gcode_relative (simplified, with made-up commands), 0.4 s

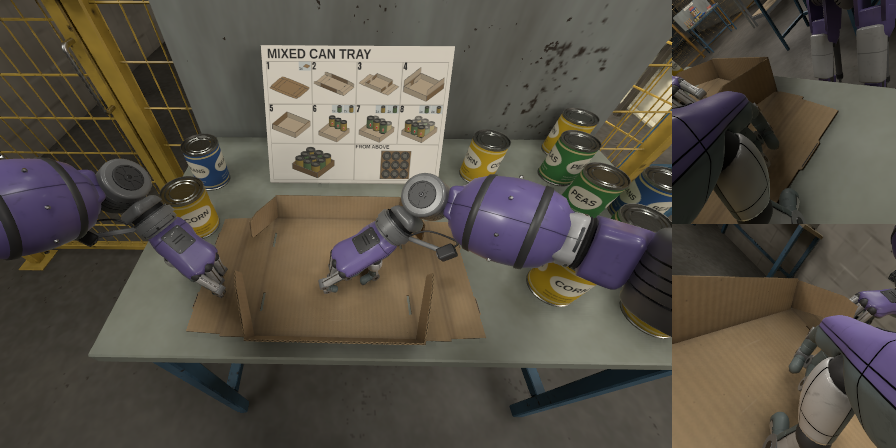R 407 -19 854, -5 15 -99, -37 92 16, 28, tips 15 17 106, 16 77 107, 6 44 74, -10 40 66. L 405 247 854, -3 -6 -100, 50 86 -7, 29, tips 16 -17 107, 16 -77 108, 6 -43 75, -10 -40 66. Base. Head 1 50. Camera 144 1 1352, 64 1 -77, 1 -100 0

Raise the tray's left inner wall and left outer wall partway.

T1 G91 G1 X0.3 Y0.9 Z-1.8 A0.0 B0.0 C0.0 S31.4
T2 G91 G1 X-0.6 Y-11.5 Z-5.4 A0.0 B0.0 C0.0 S29.3
